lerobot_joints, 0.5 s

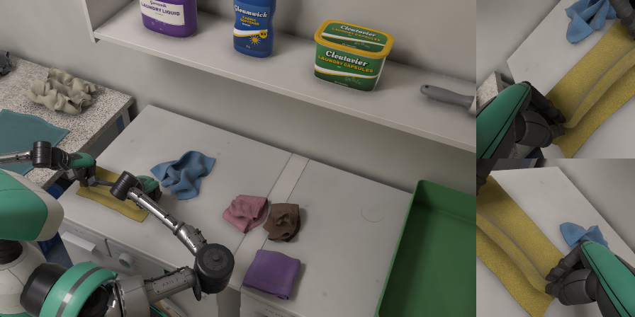R joints 92 43 -77 123 54 -83 64, 493 -48 883, -2 -1 -100, 97 24 -2, 0, tips 15 37 125, 21 52 126, 3 50 126, -13 47 122, -28 49 109. L joints 82 63 -66 130 58 -78 52, 489 153 883, -2 1 -100, -97 23 2, 0, tips 14 -38 125, 22 -52 126, 1 -50 126, -13 -47 121, -27 -49 109. Torso joints 162. Base. Camera -224 -719 2066, 62 30 -72, 44 -90 0
{"right_j1.pos": 92.4, "right_j2.pos": 42.7, "right_j3.pos": -77.1, "right_j4.pos": 122.7, "right_j5.pos": 53.8, "right_j6.pos": -83.2, "right_j7.pos": 64.3, "right_grip.pos": 0, "right_thumb_x.pos": 15.0, "right_thumb_y.pos": 37.3, "right_thumb_z.pos": 125.4, "right_index_x.pos": 21.4, "right_index_y.pos": 51.5, "right_index_z.pos": 126.0, "right_middle_x.pos": 3.4, "right_middle_y.pos": 50.2, "right_middle_z.pos": 125.6, "right_ring_x.pos": -12.6, "right_ring_y.pos": 47.1, "right_ring_z.pos": 121.8, "right_little_x.pos": -27.6, "right_little_y.pos": 49.0, "right_little_z.pos": 109.0, "left_j1.pos": 82.0, "left_j2.pos": 62.7, "left_j3.pos": -65.6, "left_j4.pos": 129.5, "left_j5.pos": 57.8, "left_j6.pos": -77.5, "left_j7.pos": 51.9, "left_grip.pos": 0, "left_thumb_x.pos": 13.5, "left_thumb_y.pos": -38.0, "left_thumb_z.pos": 125.0, "left_index_x.pos": 21.8, "left_index_y.pos": -51.8, "left_index_z.pos": 126.1, "left_middle_x.pos": 1.4, "left_middle_y.pos": -49.9, "left_middle_z.pos": 126.3, "left_ring_x.pos": -12.7, "left_ring_y.pos": -46.9, "left_ring_z.pos": 121.4, "left_little_x.pos": -27.0, "left_little_y.pos": -49.4, "left_little_z.pos": 109.4, "t1.pos": 162.0, "forward.pos": 0.0, "left.pos": 0.0, "turn_left.pos": 0.0}

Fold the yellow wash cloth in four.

{"right_j1.pos": 96.2, "right_j2.pos": 36.9, "right_j3.pos": -73.8, "right_j4.pos": 110.4, "right_j5.pos": 69.4, "right_j6.pos": -88.8, "right_j7.pos": 52.0, "right_grip.pos": 0, "right_thumb_x.pos": 20.9, "right_thumb_y.pos": 80.3, "right_thumb_z.pos": 101.7, "right_index_x.pos": 18.5, "right_index_y.pos": 27.1, "right_index_z.pos": 113.9, "right_middle_x.pos": 4.6, "right_middle_y.pos": 39.0, "right_middle_z.pos": 119.6, "right_ring_x.pos": -12.6, "right_ring_y.pos": 47.8, "right_ring_z.pos": 121.8, "right_little_x.pos": -27.5, "right_little_y.pos": 49.2, "right_little_z.pos": 108.7, "left_j1.pos": 87.7, "left_j2.pos": 54.9, "left_j3.pos": -63.8, "left_j4.pos": 117.6, "left_j5.pos": 72.3, "left_j6.pos": -87.1, "left_j7.pos": 40.0, "left_grip.pos": 0, "left_thumb_x.pos": 20.1, "left_thumb_y.pos": -79.6, "left_thumb_z.pos": 102.8, "left_index_x.pos": 18.2, "left_index_y.pos": -25.7, "left_index_z.pos": 113.0, "left_middle_x.pos": 5.4, "left_middle_y.pos": -37.3, "left_middle_z.pos": 119.6, "left_ring_x.pos": -12.7, "left_ring_y.pos": -47.3, "left_ring_z.pos": 121.6, "left_little_x.pos": -27.0, "left_little_y.pos": -49.4, "left_little_z.pos": 109.4, "t1.pos": 162.0, "forward.pos": 0.0, "left.pos": -0.2, "turn_left.pos": 0.0}
